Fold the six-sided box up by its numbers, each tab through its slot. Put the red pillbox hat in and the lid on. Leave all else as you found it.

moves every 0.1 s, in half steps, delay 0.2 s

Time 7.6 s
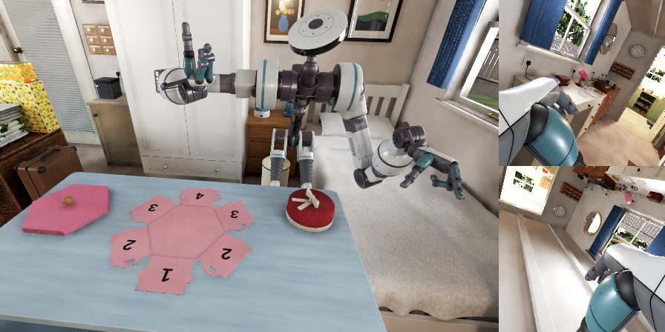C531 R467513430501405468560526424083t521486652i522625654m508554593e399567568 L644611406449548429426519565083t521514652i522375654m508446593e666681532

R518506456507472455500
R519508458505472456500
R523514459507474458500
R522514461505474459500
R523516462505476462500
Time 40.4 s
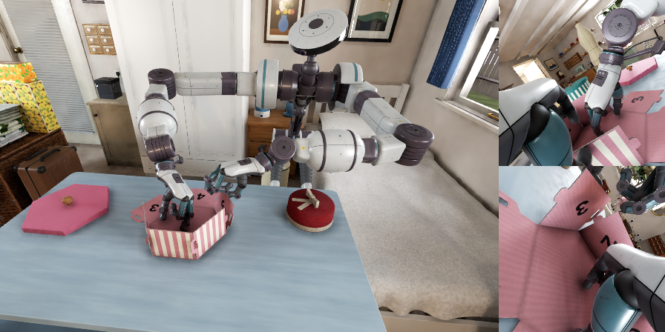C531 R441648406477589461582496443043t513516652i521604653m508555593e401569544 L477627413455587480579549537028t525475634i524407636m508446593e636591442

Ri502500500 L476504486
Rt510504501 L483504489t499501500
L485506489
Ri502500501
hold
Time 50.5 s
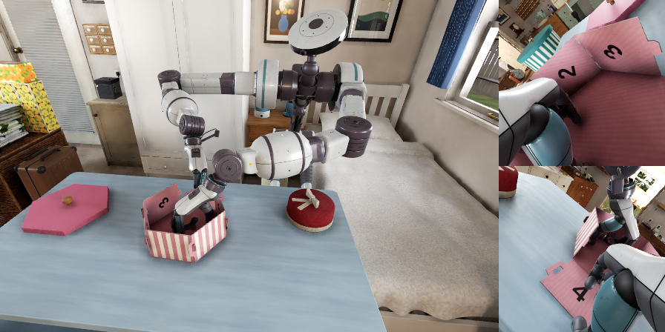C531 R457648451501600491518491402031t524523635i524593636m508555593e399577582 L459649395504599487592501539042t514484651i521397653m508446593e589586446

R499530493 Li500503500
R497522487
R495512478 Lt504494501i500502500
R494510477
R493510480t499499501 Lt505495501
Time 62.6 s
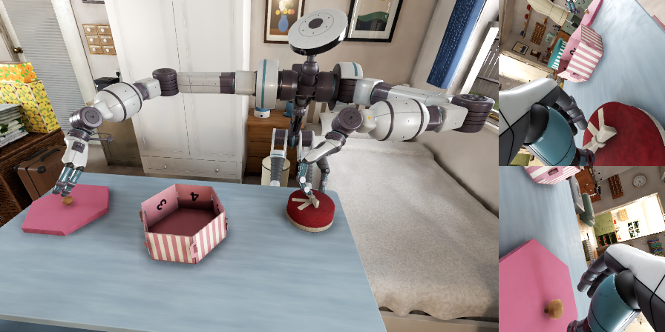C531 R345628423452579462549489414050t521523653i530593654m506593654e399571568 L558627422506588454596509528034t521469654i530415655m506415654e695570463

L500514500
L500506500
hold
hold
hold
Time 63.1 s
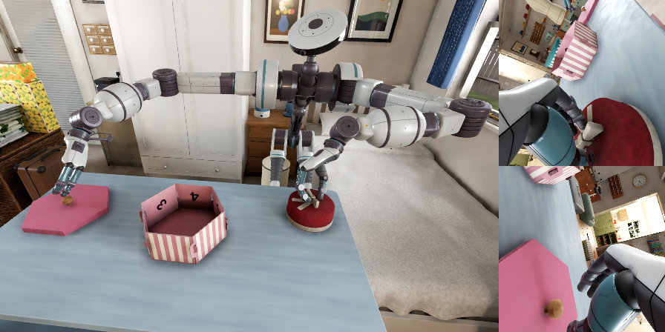C531 R345627423452579462549489414050t521523653i530593654m506593654e399572568 L558632422505588454596509528034t521469654i530415655m506415654e695572463

Lt500495500i500504500m500503500
Lt500494500i500505500m500505500
Lt500494500i500505500
Lt500495500i500505500m500505500
Lt500495500i500505500m500505500
Lt500495500i500505500m500505500
Lt500495500i500505500m500505500
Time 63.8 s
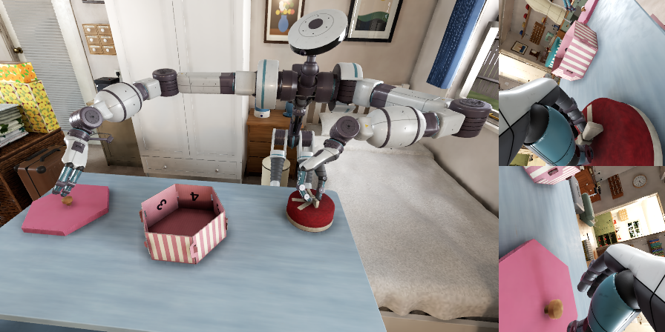C531 R345627423452579462549489414050t521523653i530593654m506593654e399572568 L558632422505588454596509528019t521461654i530422655m506422655e695572463

Lt500495500i500505500m500505500
Lt500499500i500501500m499500500
Lt500494498i500503499m500501499
Lt501490496i500506497m500502498
Lt501487496i500508497m500504498
L500484500
L500458500
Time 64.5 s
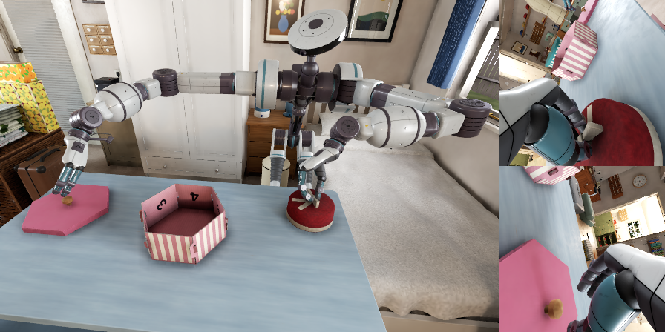C531 R345628423452579462549489414050t521523653i530593654m506593654e399572568 L558632422505588454596509528011t521457653i530426654m506426654e695572463

L493428498
L482408497e482444491
L457410492e460440477
R500500500 L428428485e430448460
L405450480e408462449
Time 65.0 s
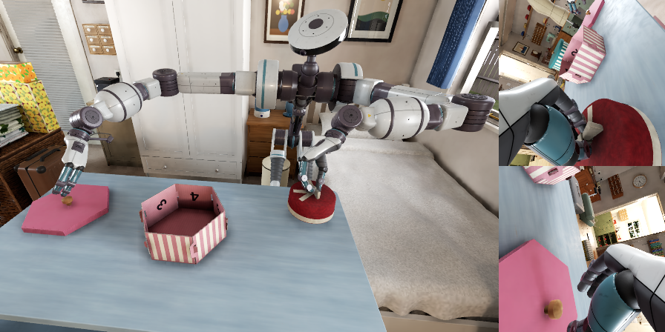C531 R345627423452579462549489414050t521523653i530593654m506593654e399572568 L556617422505588453596509528010t522457653i530426654m506426654e691562461

L397458477e400470448
L395460478e399474454
Re500500500 L397462479e399474460
L398462478e396472467
L397464477
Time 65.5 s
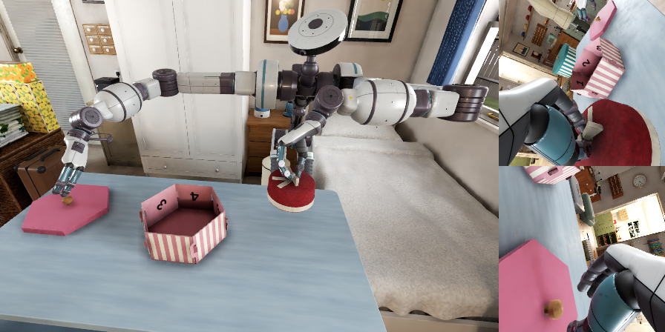C531 R345627423452579463549489414050t521523653i530593654m506593654e399572568 L532605417506589454596508528010t522456653i530426654m506426654e667553449

L394470476
L391478476e394486479
L391488476
L391494476
L391500476e393506490
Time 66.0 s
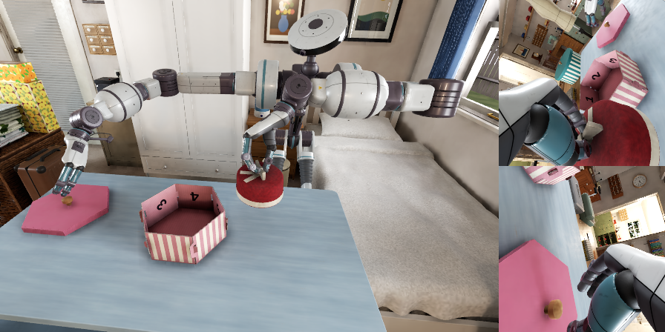C531 R345627423452579463549489414050t521523653i530593654m506593654e399572568 L505597411506589454596508528009t522456653i530426654m506426654e640549443

L390502475e392504496
L390502475e392502502
L391504476e390508506
L391504476e392506512
L393502475
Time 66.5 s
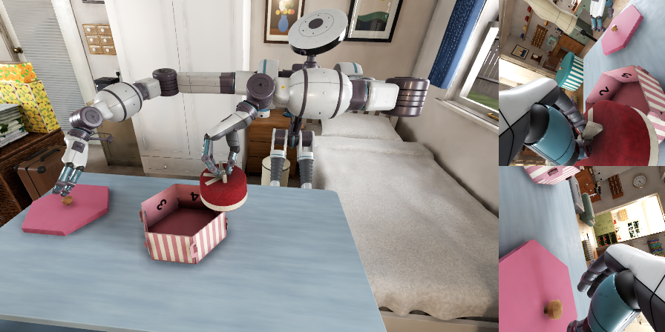C531 R345627423452579463549489414050t521523653i530593654m506593654e399572568 L478597405506589454596508528009t522456653i530427654m506426654e611550443

L403502477
L419502481
L447502487
L477500491
hold
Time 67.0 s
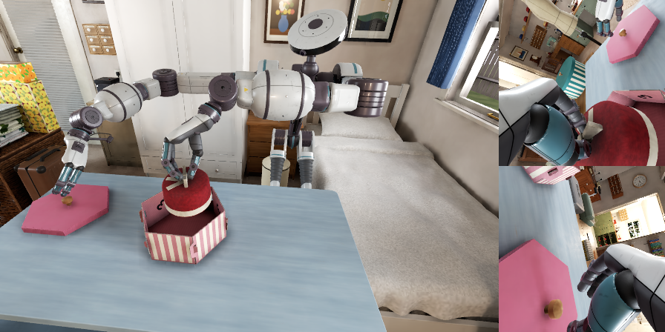C531 R345628423452579463549489414050t521523653i530593654m506593654e399572568 L453598400506589454596508528009t522455653i530427654m506426654e588553447

hold
hold
L500526500e503506497
L498556501
L500582500
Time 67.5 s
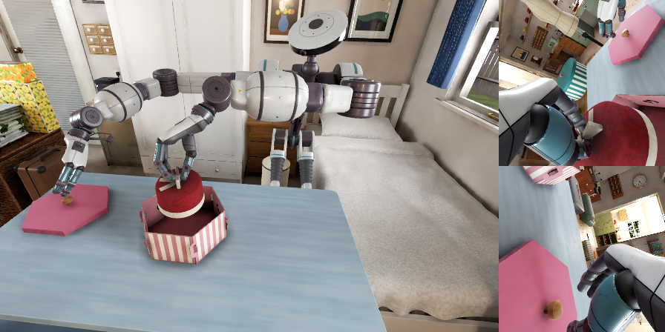C531 R345627423452579462549489414050t521523653i530593654m506593654e399572568 L452598399505588454596509528008t522455653i530427654m506426654e588553447

L502592499i499508498m501504499
L503596497e501576492
L502592499e501578494
L500578500
L500558500
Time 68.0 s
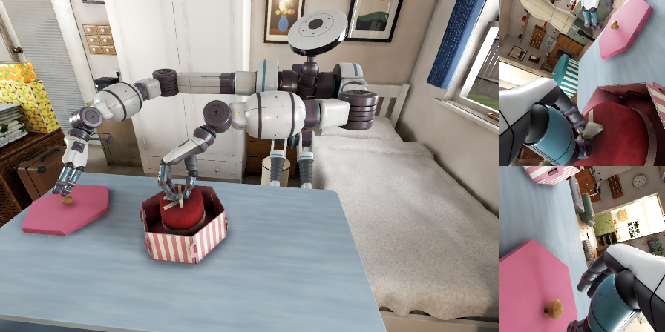C531 R345627423452579462549489414050t521523653i530593654m506593654e399572568 L452619399506589454596509528008t522455653i530428654m506427654e588569445

L501542502
L500524500
L500512500
hold
hold
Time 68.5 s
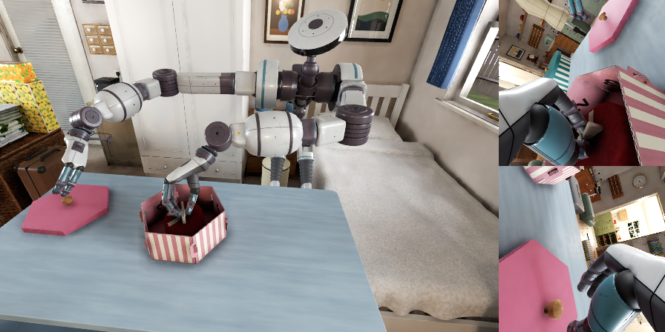C531 R345627423452579462549489414050t521523653i530593654m506593654e399572568 L452631399505588454596509528007t522455653i529428654m506427654e588575445

hold
hold
R500522500 Lt500493498i500504498m500502499
R498542501 L500498500t500498500i500501500m500501500
R497552500 L500498500t500501500i500499500m500499500
R497546500 L500496500
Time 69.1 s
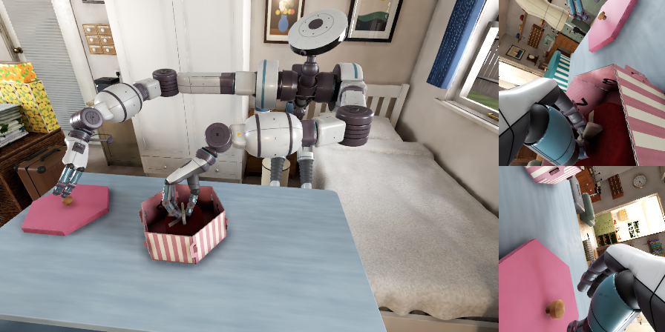C531 R345631423452579463549489414050t521523653i530593654m506593654e399572567 L452631399505588454596509528008t521456653i530428654m506427654e588575445

R500536500 L500494500t500501500i500499500m500499500
R501526502 L500490500i500499500m500498500
L500482500t500503500i500497500m500496500
R500504500 L500472500t500507500i500493500m500493500
L500454500t500510500i500491500m500490500
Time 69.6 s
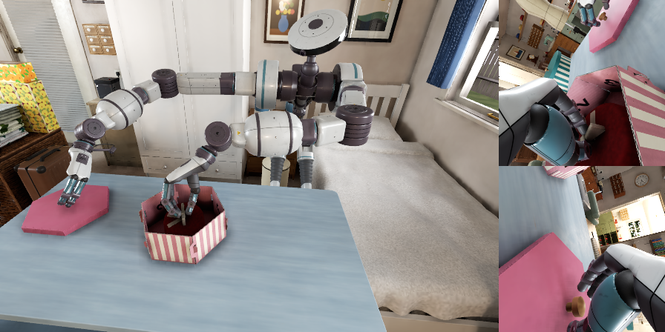C531 R344640424452579463549489414050t521523653i530593654m506593654e399573566 L452629399505588454596509528013t521458653i530425655m506424654e588574445

L505442503t500512500i500489500m500489500e507462499
R500500500 L536450515498496507500t500512500i500489500m500489500
L571466529499490514500t500510500i500490500m499491500
L606484539500486521500i500494500m499495500
L621482545499484527500e643524477
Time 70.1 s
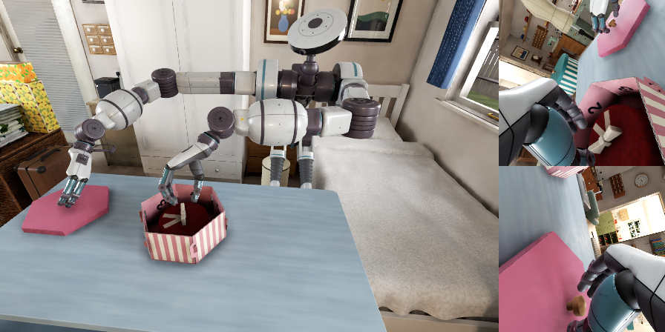C531 R344640424452579462549489414050t521523653i530593654m506593654e399572565 L458618402503588453594513530045t521474653i530409655m506409654e597569443

L630484550500482528500e652532485
L630484553500482528500e645540496
L630488550500482528500e643548506
L629488548499482527500e638550515
L631492547499482527500e630556524
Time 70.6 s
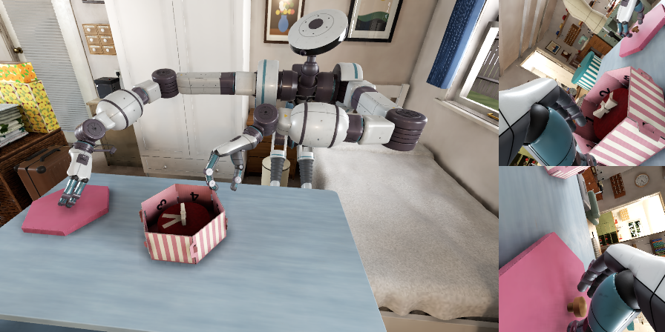C531 R344640423452579462549489414050t521523653i530593654m506593654e399572565 L489613414488586451583536543050t521477653i530407655m505407654e633578440

L625490547499482527500e622550531
L607494538501484523500e602542532
L581492529500488516500e577528527
L544498515501494507500
hold
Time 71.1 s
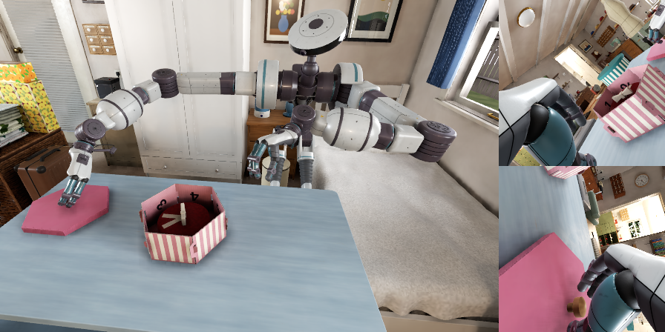C531 R345639423452579462549489414050t521523653i530593654m506593654e399572565 L517610424477582448567552553050t521477653i530407655m505407654e662589447

hold
L497502500500498500500
hold
hold
hold
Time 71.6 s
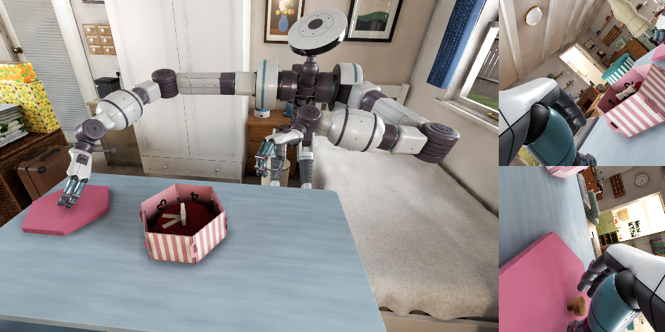C531 R344640423452579462549489414050t521523653i530593654m506593654e399573566 L518610424476582448565553554050t521477653i530407655m505407654e664590448

Rt500504500i500497500m500497500
Rt500505500i500495500m500495500 L500500500
Rt500505500
Rt500504500i500495500m500495500
Rt500504500i500495500m500495500
Rt500504500i500495500m500495500
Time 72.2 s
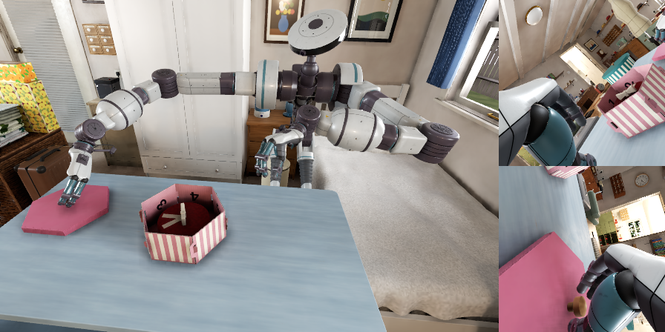C531 R344640423452579462549489414041t521527653i530589654m506589654e399573566 L519610424477582448565553554050t521477653i530407655m505407654e664590448

Rt500505500i500495500m500495500
Rt500505500i500495500m500495500
Rt500505500i500495500m500495500
Rt500500499i501500500m500495500
Rt500499500i500501500m499495500
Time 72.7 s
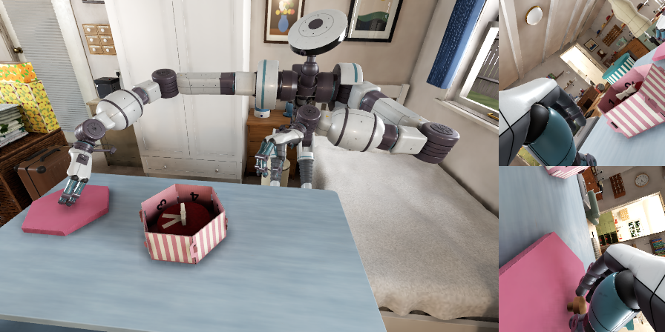C531 R344640423452579462549489414028t522533654i530582655m506581654e399573566 L519610424477582448565553554050t521477653i530407655m505407654e664590448

Rm499495500
Rm500495500
Rm500495500
Rm500494500
Rm500494500
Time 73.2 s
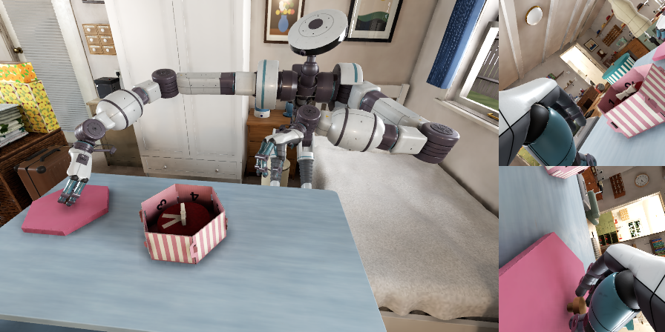C531 R344640423452579462549489414026t521532654i530582655m506574655e399573566 L519610424477582448565553554050t521477653i530407655m505407654e664590448

Rm500493499
Rt500505499i500499500m501498499
Rt501514497i500493498m501496497
Rt502522494i500488496m501493496
Rt502527492i500486495m501490495
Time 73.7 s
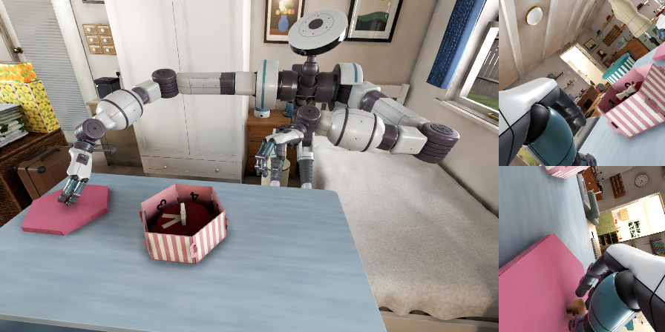C531 R344639423452579462549489414025t521531654i530582655m506571656e399573566 L519610424476582448565553554050t521477653i530407655m505407654e664590448

Rt501519495i500491498m500492497
R500486500t501517496m500493497
R500458500
R507426496t500518496i499489497
R519404495t500517495
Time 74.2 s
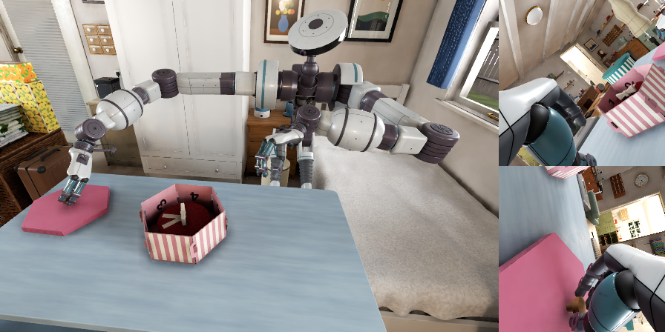C531 R344638423452579462549489414019t522535653i530580654m505569654e399572566 L519610424477582448565553554050t521477653i530407655m505407654e664590448

R544404490t500519494i499487496m501494497
R572420484t501522493i499485495m501493497
R593440477t501523493
R599448475
R603452474t501522493
